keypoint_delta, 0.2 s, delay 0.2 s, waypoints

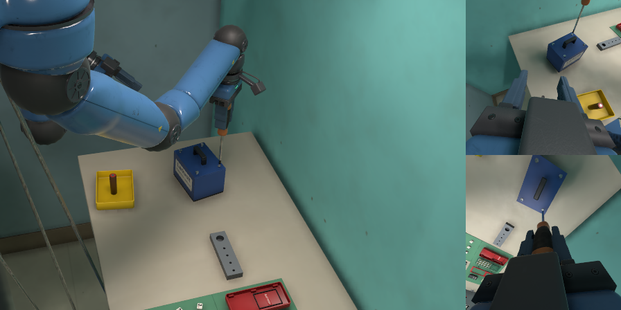R 48 830 1163, 0 100 0, 37 0 93, 30. L -203 865 1308, 82 56 -10, -19 10 -98, 55. Base. Camera 1076, 5 63 78, 100 -9 0

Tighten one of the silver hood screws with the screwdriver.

R500508500513500527487500473 L500500499501500506499501498 B500500500
